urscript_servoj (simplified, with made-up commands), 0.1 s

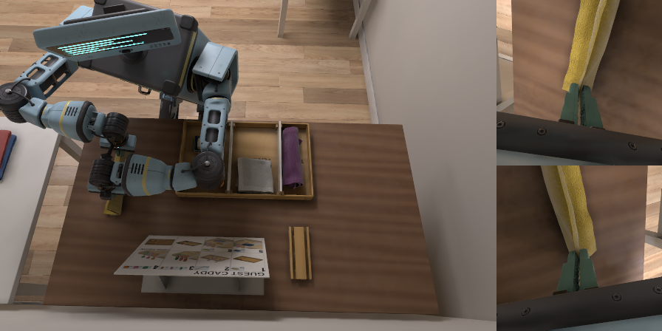R joints 129 9 -96 115 96 -98 85, 370 -30 95, 8 -27 -96, 31 -91 28, 4. L joints 120 23 -88 96 90 -76 -88, 524 19 96, 9 -25 -96, -32 91 -26, 6. Torso joints 372. Base. Camera 682 579 1157, -37 -12 -92, -34 94 1
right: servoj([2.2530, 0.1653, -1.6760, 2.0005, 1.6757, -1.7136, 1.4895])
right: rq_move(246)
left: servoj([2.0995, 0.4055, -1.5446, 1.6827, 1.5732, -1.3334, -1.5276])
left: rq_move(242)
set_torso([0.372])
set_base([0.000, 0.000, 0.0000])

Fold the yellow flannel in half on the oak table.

right: servoj([2.2450, 0.0874, -1.7111, 1.9568, 1.6609, -1.7320, 1.5215])
right: rq_move(255)
left: servoj([2.0601, 0.4751, -1.5413, 1.7485, 1.5399, -1.2755, -1.5318])
left: rq_move(238)
